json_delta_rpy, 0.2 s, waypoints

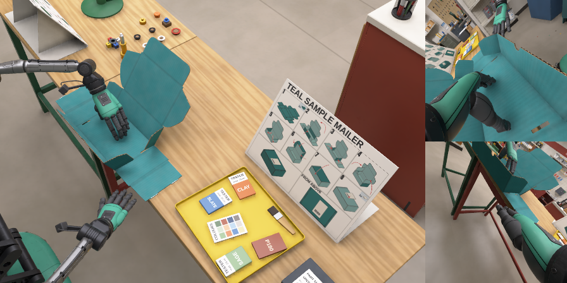R 432 -275 780, 9 10 -99, 74 66 13, 30, tips 55 104 74, 27 145 95, 5 154 101, -18 145 98, -40 123 85. L 607 34 835, 1 -2 -100, 1 100 -2, 96, tips 15 10 122, 21 -106 124, 4 -106 125, -12 -107 122, -28 -105 102. Base. Camera 274 -984 2048, 38 48 -79, 79 -61 0

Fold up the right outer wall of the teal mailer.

{"right": {"position": {"x": 17.1, "y": 21.3, "z": -10.5}, "rotation": {"roll": 0.1, "pitch": -0.1, "yaw": -5.1}, "thumb": {"thumb_x": 0.3, "thumb_y": -0.4, "thumb_z": 0.0}, "index": {"index_x": 0.0, "index_y": 0.2, "index_z": 0.0}, "middle": {"middle_x": -0.5, "middle_y": -0.1, "middle_z": 0.0}, "ring": {"ring_x": -0.2, "ring_y": -0.6, "ring_z": 0.6}}, "left": {"position": {"x": -0.3, "y": 2.0, "z": -11.2}, "rotation": {"roll": 0.8, "pitch": 0.6, "yaw": 0.0}, "grip": 0.89, "thumb": {"thumb_x": 1.0, "thumb_y": -2.3, "thumb_z": 0.5}, "index": {"index_x": 0.2, "index_y": -0.4, "index_z": -0.1}, "middle": {"middle_x": 0.1, "middle_y": 4.0, "middle_z": 1.9}, "ring": {"ring_x": -0.5, "ring_y": -0.8, "ring_z": -0.2}, "little": {"little_x": -0.2, "little_y": -0.4, "little_z": 0.0}}}
